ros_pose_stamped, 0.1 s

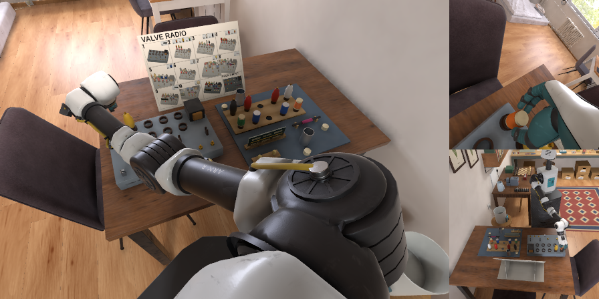R 707 -205 117, -3 -2 -100, 100 -8 -3, 32, tips 15 21 125, 24 68 125, 6 68 126, -10 43 56, -22 41 51. Base. Head -49 53. Camera 57 -59 698, 37 -46 -81, -75 -66 2
pose: {position: {x: 0.7071, y: -0.2051, z: 0.1166}, orientation: {x: -0.736, y: -0.677, z: 0.019, w: 0.004}}
gripper: {position: 0.0319}
thumb: {thumb_x: 0.0153, thumb_y: 0.0213, thumb_z: 0.1246}
index: {index_x: 0.0245, index_y: 0.0681, index_z: 0.1253}
middle: {middle_x: 0.0064, middle_y: 0.0684, middle_z: 0.1261}
ring: {ring_x: -0.0103, ring_y: 0.0427, ring_z: 0.0562}
little: {little_x: -0.0220, little_y: 0.0413, little_z: 0.0514}
base: {forward: 0.0000, left: 0.0000, turn_left: 0.000}
head: {pan: -0.852, tilt: 0.918}

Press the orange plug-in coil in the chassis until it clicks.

pose: {position: {x: 0.7062, y: -0.2051, z: 0.1337}, orientation: {x: -0.735, y: -0.677, z: 0.019, w: 0.004}}
gripper: {position: 0.0368}
thumb: {thumb_x: 0.0153, thumb_y: 0.0213, thumb_z: 0.1236}
index: {index_x: 0.0235, index_y: 0.0721, index_z: 0.1253}
middle: {middle_x: 0.0064, middle_y: 0.0724, middle_z: 0.1251}
ring: {ring_x: -0.0103, ring_y: 0.0417, ring_z: 0.0612}
little: {little_x: -0.0219, little_y: 0.0406, little_z: 0.0552}
base: {forward: -0.0001, left: -0.0001, turn_left: 0.000}
head: {pan: -0.853, tilt: 0.916}
